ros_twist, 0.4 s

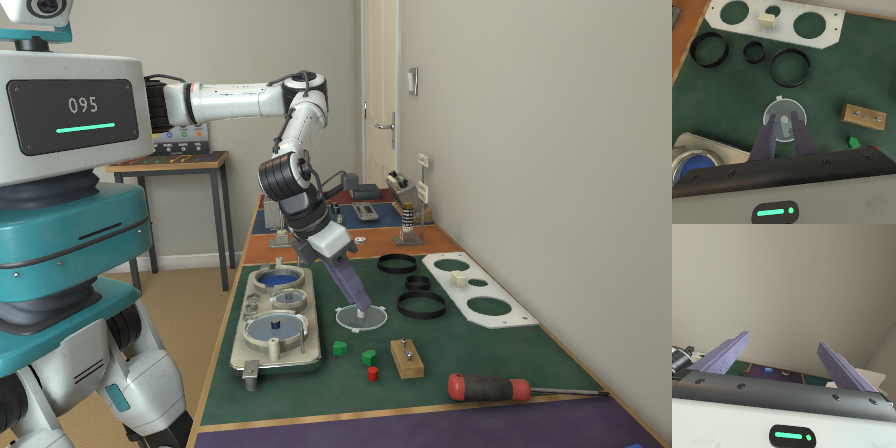R 428 -273 496, 91 41 -7, 42 -90 11, 128. L 503 177 39, 31 36 -88, 77 -64 0, 26. Base. Camera 737 -504 395, -35 89 -29, 93 36 -3

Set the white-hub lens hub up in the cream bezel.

right_twist: {linear: {x: 0.000, y: 0.000, z: 0.000}, angular: {x: 0.00, y: 0.00, z: 0.00}}
right_gripper: {position: 0.128}
left_twist: {linear: {x: 0.012, y: 0.015, z: -0.035}, angular: {x: 0.00, y: 0.01, z: 0.00}}
left_gripper: {position: 0.026}
cmd_vel: {linear: {x: 0.000, y: 0.000}, angular: {z: 0.000}}
